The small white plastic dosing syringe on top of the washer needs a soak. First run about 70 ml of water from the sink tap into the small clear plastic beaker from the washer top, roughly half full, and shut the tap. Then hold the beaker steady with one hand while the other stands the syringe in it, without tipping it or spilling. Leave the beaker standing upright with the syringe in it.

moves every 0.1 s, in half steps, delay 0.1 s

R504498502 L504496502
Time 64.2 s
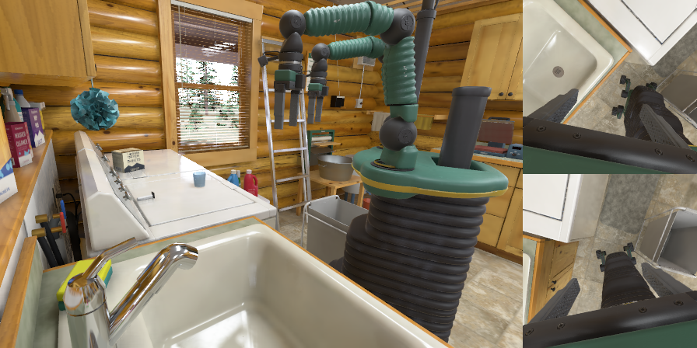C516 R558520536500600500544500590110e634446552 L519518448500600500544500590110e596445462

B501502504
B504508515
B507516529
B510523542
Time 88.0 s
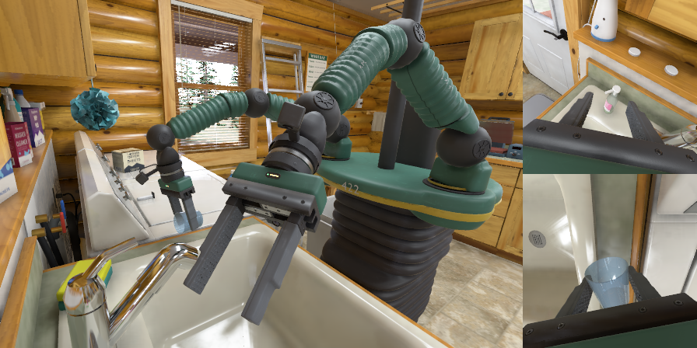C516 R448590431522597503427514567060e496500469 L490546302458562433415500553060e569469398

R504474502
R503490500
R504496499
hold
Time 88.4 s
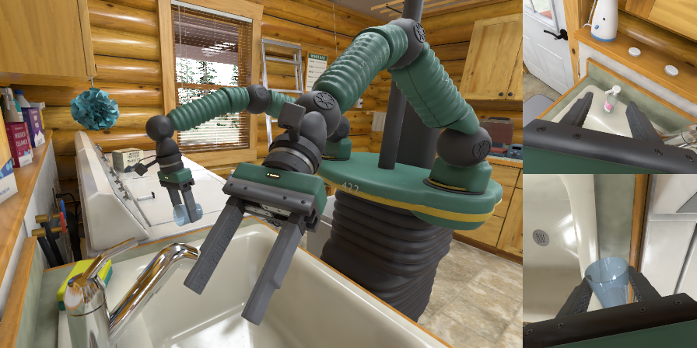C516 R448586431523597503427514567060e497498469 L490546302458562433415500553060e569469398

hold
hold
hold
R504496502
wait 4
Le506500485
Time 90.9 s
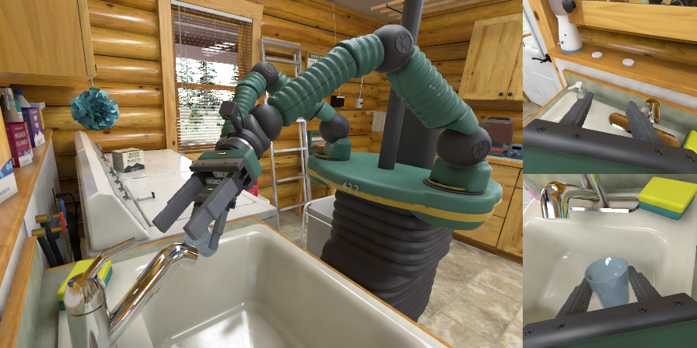C516 R468586387479569431409511539060e501482485 L468543334452548427423517561060e566471403

R553508423442492537500 L445514566517522512500
R549508437448494535500 L452516558520522512500
R542508450457494530500 L461516547519520510500
R529504469471496519500 L479508528514514507500
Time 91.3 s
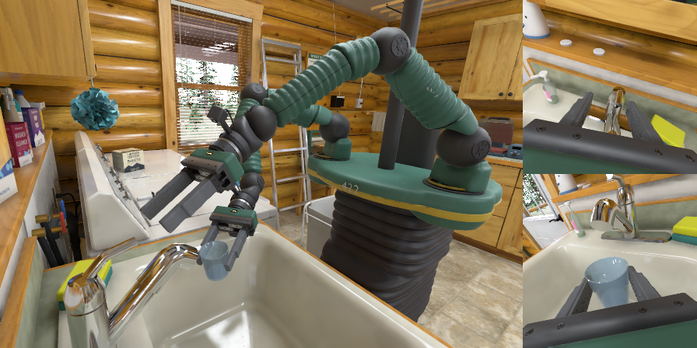C516 R477588374471534411405501532060e493502481 L457547346439553441432503573060e565472403

R515500487486498509500 L493502511
hold
R503498500
hold
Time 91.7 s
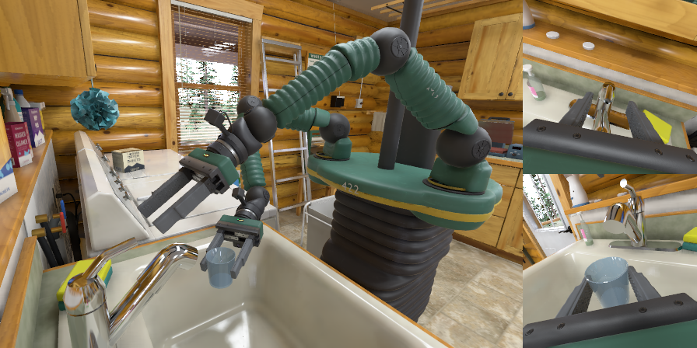C516 R479588372470527409405500531060e492507481 L455548348436553444434500575060e565472402

hold
hold
L505498496
R502496499 L506498495
hold
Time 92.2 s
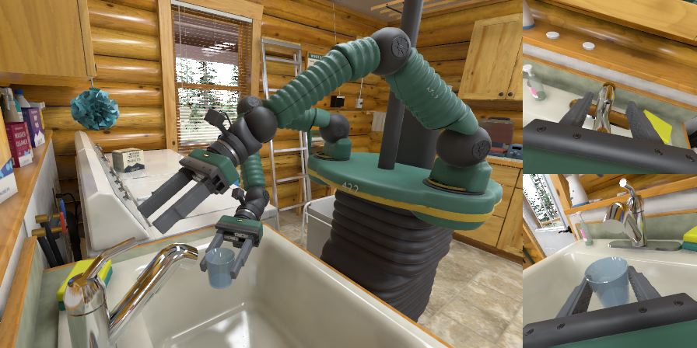C516 R479589372470528409405500531060e492507481 L456548347436553444434500575060e565472402

hold
hold
R495498488 L495504491500500500495
R487500475 L486514483500500500488
R481502464 L478522474
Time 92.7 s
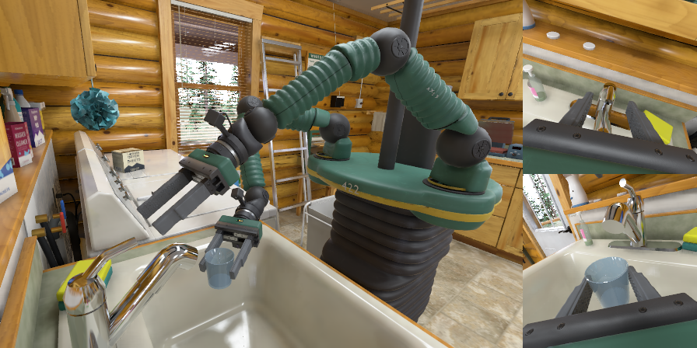C516 R478588370470527409405500531060e492508479 L455549346436553444434500575049e564474401

R478502461 L474526472501500502493
R478500461 L474526472
R479498463 L476524473500500500495
R481498464 L478520477
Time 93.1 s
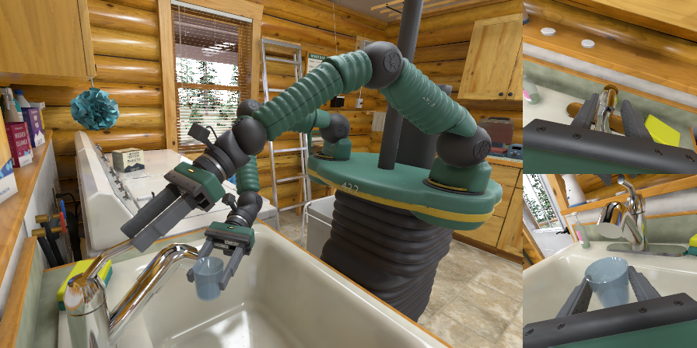C516 R473590362470527409405500531060e493511474 L449555340437554444434500575036e559483397

R485498469 L482518478
R490498482 L490510488
hold
hold
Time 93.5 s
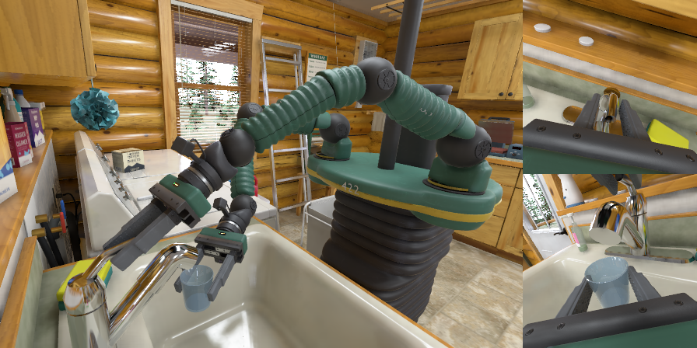C516 R469590357470528409405500531060e493513471 L445559337437554444434500575036e557488394

L504494502498500501464
hold
hold
hold
